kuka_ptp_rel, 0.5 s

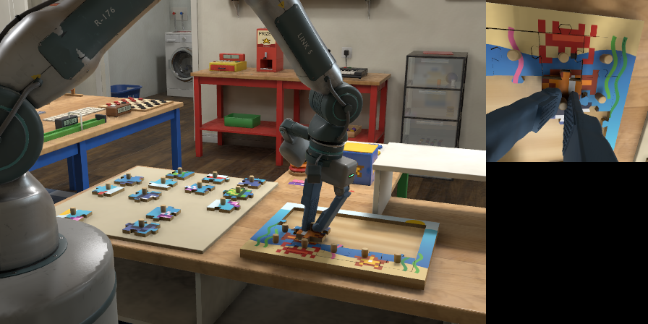R joints 30 44 98 13 42 -34, 529 -249 43, 1 17 -99, 11 98 17, 9. Torso joints 175. Base. Camera -434 -660 461, 83 49 -27, 50 -86 0

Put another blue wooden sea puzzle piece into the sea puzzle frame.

PTP_REL {A1 -0.34, A2 -0.06, A3 0.37, A4 -0.46, A5 -0.57, A6 -0.38}
GRIP(0.0)
